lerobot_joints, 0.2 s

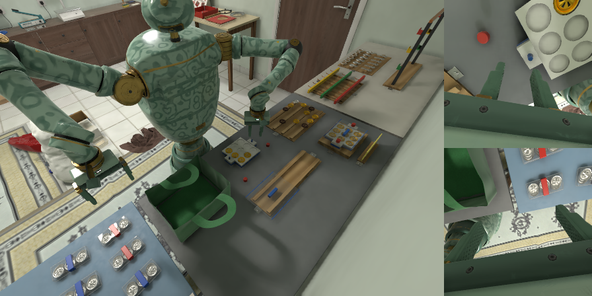R joints 22 132 -31 127 138 -67 30, 310 -456 215, 0 0 -100, 0 -100 0, 110. L joints 98 45 -112 129 99 -86 67, 360 169 51, 0 -1 -100, -71 -71 1, 40. Torso joints 291. Base. Camera 811 -423 741, -53 44 -73, 68 73 -6
{"right_j1.pos": 21.8, "right_j2.pos": 132.3, "right_j3.pos": -30.5, "right_j4.pos": 127.1, "right_j5.pos": 138.1, "right_j6.pos": -67.2, "right_j7.pos": 30.2, "right_grip.pos": 100, "left_j1.pos": 97.9, "left_j2.pos": 45.0, "left_j3.pos": -111.8, "left_j4.pos": 129.3, "left_j5.pos": 99.5, "left_j6.pos": -86.2, "left_j7.pos": 66.9, "left_grip.pos": 37, "t1.pos": 291.2, "forward.pos": 0.0, "left.pos": 0.0, "turn_left.pos": 0.0}

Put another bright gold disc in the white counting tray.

{"right_j1.pos": 21.7, "right_j2.pos": 132.4, "right_j3.pos": -30.5, "right_j4.pos": 127.1, "right_j5.pos": 138.0, "right_j6.pos": -67.1, "right_j7.pos": 30.2, "right_grip.pos": 100, "left_j1.pos": 98.2, "left_j2.pos": 55.0, "left_j3.pos": -112.0, "left_j4.pos": 127.9, "left_j5.pos": 100.1, "left_j6.pos": -85.8, "left_j7.pos": 55.3, "left_grip.pos": 37, "t1.pos": 291.2, "forward.pos": 0.0, "left.pos": 0.0, "turn_left.pos": 0.0}
